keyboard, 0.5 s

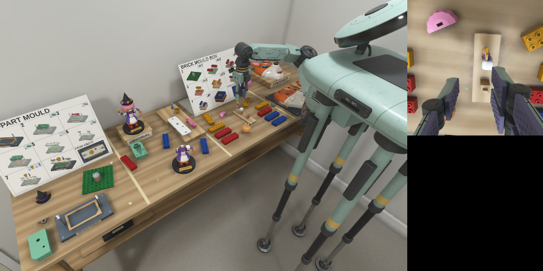R 196 700 1093, 3 100 -4, 75 1 67, 36. Base. Camera 840, 0 67 74, 100 1 0

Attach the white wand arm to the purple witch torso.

> d9 f21 w12 e1
